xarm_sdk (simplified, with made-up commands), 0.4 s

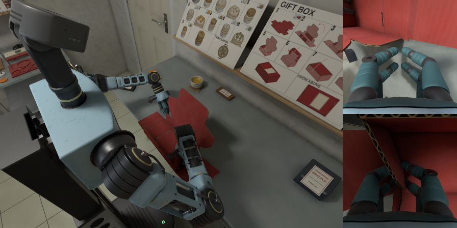R 346 -97 817, 0 0 -100, 4 100 0, 0, tips 18 -6 130, 19 9 130, -19 6 130, -19 -8 130. L 467 186 831, -3 -67 -74, 0 74 -67, 5, tips 19 11 131, 19 -11 131, -19 -10 131, -19 10 131. Base. Camera 45 -478 1703, 36 56 -75, 80 -60 -6
right.set_servo_cartesian([346.3, -97.4, 816.8, 180.0, 0.1, 177.6])
right.set_gripper_position(0)
right.move_thumb(18.2, -5.8, 129.9)
right.move_index(18.6, 9.0, 130.0)
right.move_middle(-18.6, 6.3, 130.0)
right.move_ring(-18.6, -8.4, 130.1)
left.set_servo_cartesian([467.3, 186.4, 830.9, -137.6, -1.5, 179.0])
left.set_gripper_position(39)
left.move_thumb(18.6, 10.5, 131.1)
left.move_index(18.6, -10.8, 130.9)
left.move_middle(-18.6, -10.4, 130.7)
left.move_ring(-18.6, 10.1, 130.8)
base.move(0.0, 0.0, 0.0)

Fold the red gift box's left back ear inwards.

right.set_servo_cartesian([345.3, -98.3, 807.7, 180.1, 0.0, 177.8])
right.set_gripper_position(2)
right.move_thumb(18.4, 1.5, 127.2)
right.move_index(18.6, -3.8, 124.6)
right.move_middle(-18.6, -4.6, 125.1)
right.move_ring(-18.6, 3.9, 125.2)
left.set_servo_cartesian([431.1, 151.1, 827.7, -138.2, -0.3, 177.6])
left.set_gripper_position(38)
left.move_thumb(18.6, 10.9, 131.8)
left.move_index(18.6, -10.9, 130.9)
left.move_middle(-18.6, -11.3, 131.0)
left.move_ring(-18.6, 10.6, 130.7)
base.move(0.1, -0.2, 0.0)
